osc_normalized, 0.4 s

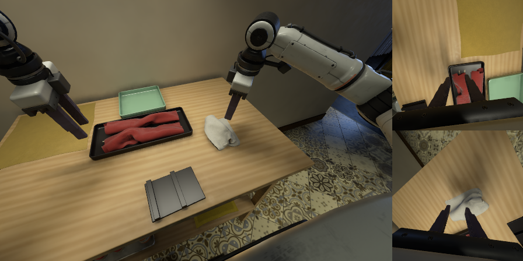R 507 -291 97, 18 2 -98, -74 66 -12, 46. L 554 179 128, 10 -5 -99, 99 2 10, 45. Base. Head -20 46. Camera 146 -28 436, 66 -24 -72, -34 -94 0

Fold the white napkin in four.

[0.100, -0.020, 0.007, -0.045, 0.111, 0.437, 0.35, 0.000, 0.000, 0.000, 0.000, 0.000, 0.000, 0.29, 0.000, 0.000, 0.000, 0.000, 0.000]
